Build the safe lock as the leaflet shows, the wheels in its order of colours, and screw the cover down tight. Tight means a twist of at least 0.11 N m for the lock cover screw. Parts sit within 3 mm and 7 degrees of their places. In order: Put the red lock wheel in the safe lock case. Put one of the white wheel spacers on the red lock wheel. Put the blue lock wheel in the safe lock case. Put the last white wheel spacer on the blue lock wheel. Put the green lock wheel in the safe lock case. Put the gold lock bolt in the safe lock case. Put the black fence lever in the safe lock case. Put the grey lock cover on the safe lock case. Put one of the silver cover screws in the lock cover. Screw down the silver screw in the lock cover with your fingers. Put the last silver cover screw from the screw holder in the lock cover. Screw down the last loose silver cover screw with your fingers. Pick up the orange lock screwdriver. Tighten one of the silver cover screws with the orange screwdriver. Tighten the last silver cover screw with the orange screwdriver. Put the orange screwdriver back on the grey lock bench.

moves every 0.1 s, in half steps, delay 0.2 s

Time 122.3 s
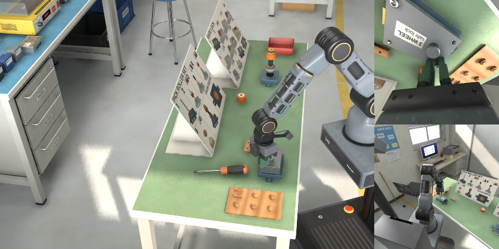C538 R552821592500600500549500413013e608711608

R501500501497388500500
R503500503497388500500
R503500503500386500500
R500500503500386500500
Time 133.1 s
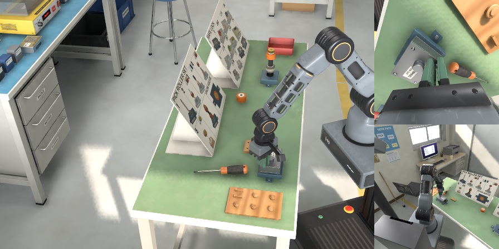C538 R553821593500600500416500446008e608710609

R499500499500612500500
R499500499501612501500
R499498499501614501500
R499498499501614501500
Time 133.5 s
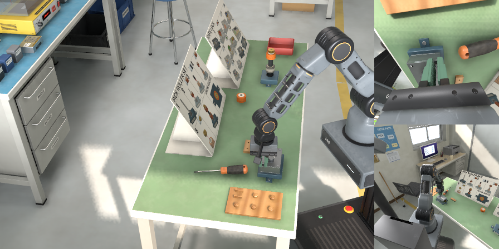C538 R553821593500600500403500525008e608710609

R497498497500612500500
R497498497501612501500
R496498499501612501500
R496498499500614503500
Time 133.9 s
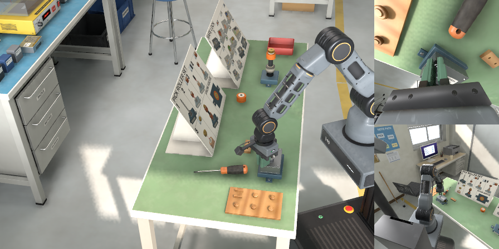C538 R553821593501600500454500589008e608710608

R497498500500614503500
R497498500501614501500
R497498500501614501500
R497498500501612501500
